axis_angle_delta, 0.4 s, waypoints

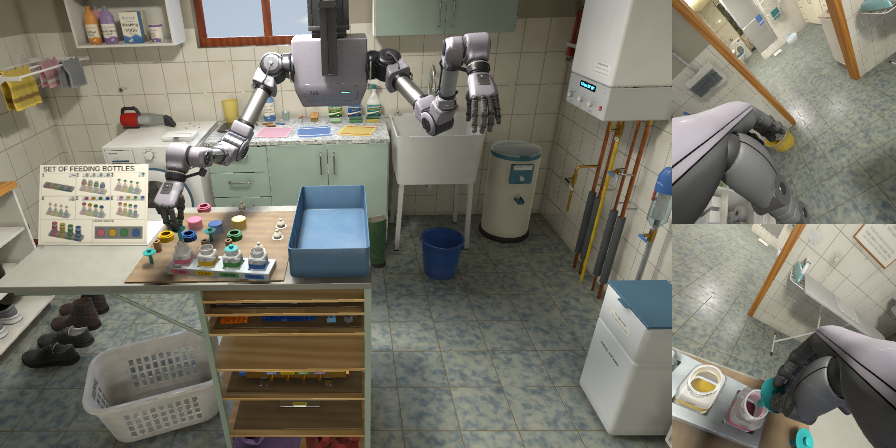R 615 -490 172, -1 1 -100, 97 -25 -1, 6, tips 15 35 124, 21 57 125, 5 55 125, -12 42 56, -28 40 51. L 593 425 471, 0 0 -100, -100 0 0, 96, tips 15 12 123, 26 -105 124, 5 -106 125, -16 -106 122, -40 -102 103. Base. Camera 1923 54 851, -88 -2 -47, -1 100 -3

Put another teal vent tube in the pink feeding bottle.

right position: 0.6 -0.2 -4.3; rotation: -0.77 -0.22 -0.60 0.7; gripper: 0.0; thumb: 0.1 1.2 -0.4; index: -0.1 -0.7 -0.2; middle: 0.0 -0.5 -0.2; ring: 0.0 0.0 0.0; little: 0.0 -0.1 0.0
left position: 0.0 0.0 0.0; rotation: -0.97 0.25 -0.01 0.1; thumb: 0.0 0.0 0.0
